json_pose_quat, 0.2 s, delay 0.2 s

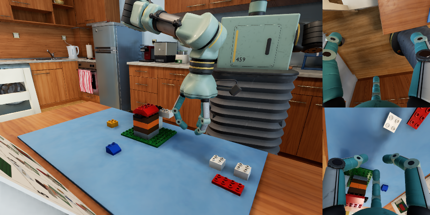R 487 -164 848, -1 -5 -100, 91 -42 2, 35, tips 0 -28 145, 21 12 144, -22 12 144. L 496 301 1010, 0 0 -100, 0 -100 0, 142, tips 0 82 147, 71 -41 147, -71 -41 147. Base. Camera 945 -98 1050, -90 -32 -31, -34 94 0
{"right": {"position": [0.487, -0.164, 0.848], "rotation": [0.021, 0.842, 0.538, -0.017], "gripper": 0.035, "thumb": [0.000, -0.028, 0.145], "index": [0.021, 0.012, 0.144], "middle": [-0.022, 0.012, 0.144]}, "left": {"position": [0.496, 0.301, 1.010], "rotation": [0.000, 1.000, 0.000, -0.001], "gripper": 0.142, "thumb": [0.000, 0.082, 0.147], "index": [0.071, -0.041, 0.147], "middle": [-0.071, -0.041, 0.147]}, "base": [0.000, 0.000, 0.000]}

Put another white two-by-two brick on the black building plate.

{"right": {"position": [0.512, -0.091, 0.817], "rotation": [0.000, 0.813, 0.582, 0.000], "gripper": 0.046, "thumb": [0.000, -0.032, 0.147], "index": [0.027, 0.016, 0.147], "middle": [-0.027, 0.015, 0.147]}, "left": {"position": [0.496, 0.302, 1.009], "rotation": [0.000, 1.000, 0.000, -0.002]}}
